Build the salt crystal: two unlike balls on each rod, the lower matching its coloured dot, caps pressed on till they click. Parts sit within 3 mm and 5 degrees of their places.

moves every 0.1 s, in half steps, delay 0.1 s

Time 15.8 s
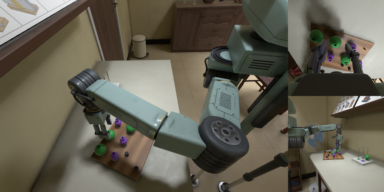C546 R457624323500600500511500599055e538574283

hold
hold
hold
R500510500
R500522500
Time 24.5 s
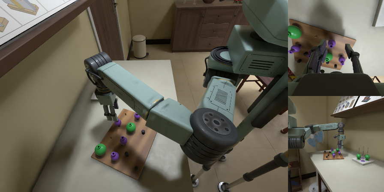C546 R463623341500600500511500599055e535572285

R502506492
hold
hold
hold
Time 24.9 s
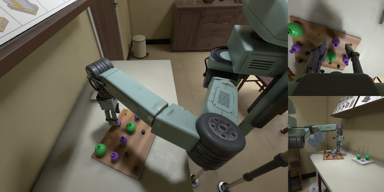C546 R464624339500600500511500599055e536572284

hold
R500508500500500500486
R500520500
R500536500
R500544498
R500538498
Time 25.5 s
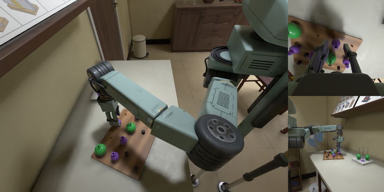C546 R464629339500600500511500599041e535575284

R502526500
R500514500
hold
hold
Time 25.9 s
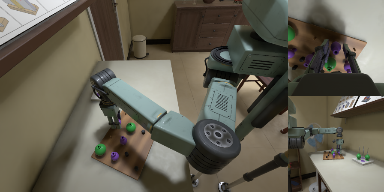C546 R464634338500600500511500599041e535577283

hold
R500500500500500500486
hold
hold
hold
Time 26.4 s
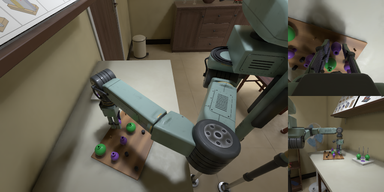C546 R464634338500600500511500599031e535577283

hold
R500500500500500500495
R500494500
R500484500
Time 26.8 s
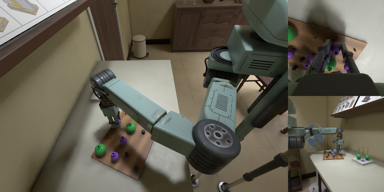C546 R464634338500600500511500599030e535577283

R500464502
R498444508
R493436523
R484440546
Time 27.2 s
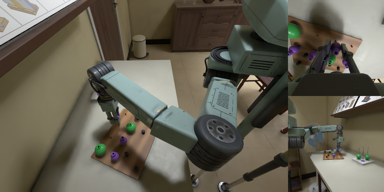C546 R463623341500600500511500599029e534572285

R478448569
R474452585
R472452588e441462557
R471450590
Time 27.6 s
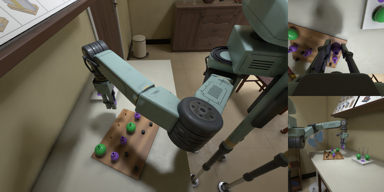C546 R458613357500600500511500599029e523565295

R473452590
R473452590
R471456590
R471460594
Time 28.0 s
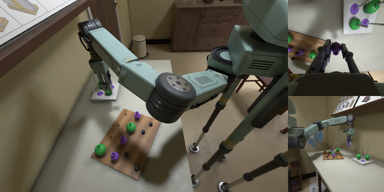C546 R453602376500600500511500599029e511559310

R470472596
R469484600
R471496592
R473502582
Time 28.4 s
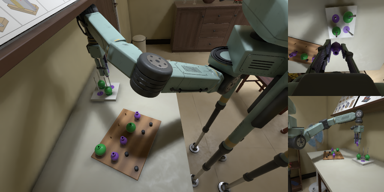C546 R446598397501600500511500599029e501557328

R479502563
R487502544
R493502523
hold
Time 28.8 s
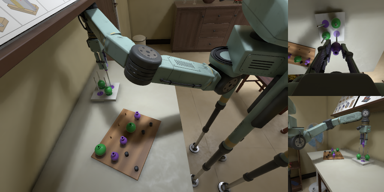C546 R443599407500600500511500599029e497557338

hold
hold
hold
hold
R498508498
